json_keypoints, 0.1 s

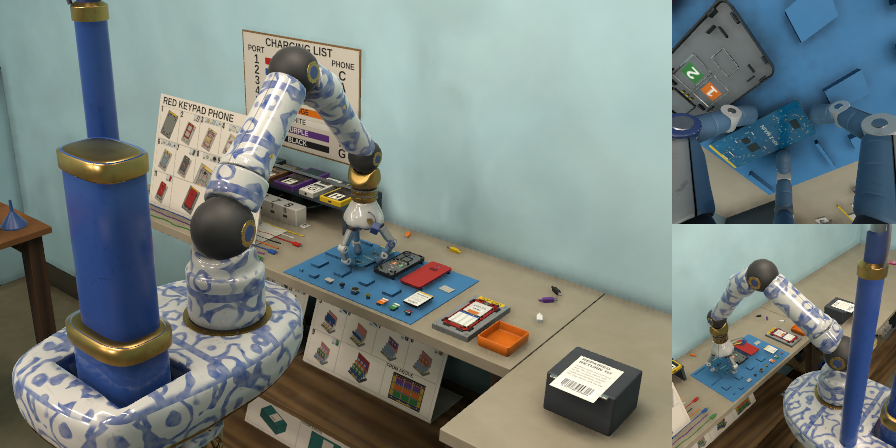R 548 82 12, 0 1 -100, -44 90 1, 60, tips 0 -38 139, 33 19 140, -33 19 140. Base. Camera -786 -1014 838, 69 61 -39, 66 -75 0
{"arm": {"points": [548.4, 80.9, 131.7, 565.6, 45.7, 11.4, 530.5, 117.5, 11.9], "thumb": [0.0, -37.9, 139.4], "index": [33.0, 18.7, 139.5], "middle": [-33.1, 18.8, 139.7]}, "base": [0.0, 0.0, 0.000]}

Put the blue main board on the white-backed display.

{"arm": {"points": [548.1, 81.1, 130.0, 564.3, 48.2, 9.8, 531.4, 115.4, 10.3], "thumb": [0.0, -34.9, 138.9], "index": [29.5, 17.2, 139.0], "middle": [-29.6, 17.3, 139.2]}, "base": [0.2, -0.1, 0.000]}
